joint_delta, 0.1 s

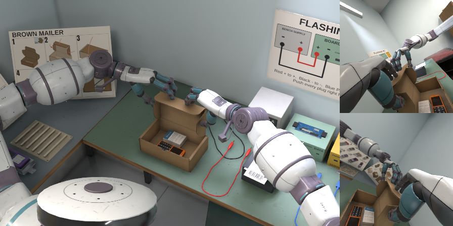R joints 122 34 -80 97 112 -27 -26, 797 138 195, 17 57 -81, 23 77 59, 68, tips 22 14 154, 29 102 155, 6 102 154. L joints -44 112 81 92 160 -47 -73, 791 285 195, 22 -54 -81, -30 75 -58, 68, tips 21 -14 154, 30 -103 154, 6 -102 155. Torso joints 272. Base. Camera -203 -472 1306, 59 43 -69, 56 -83 -4

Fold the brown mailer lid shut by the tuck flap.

R499500499501498506504496t502504500i501500500m500500500 L496498502503504506498497t501497500i499500500m500500500 B500500500
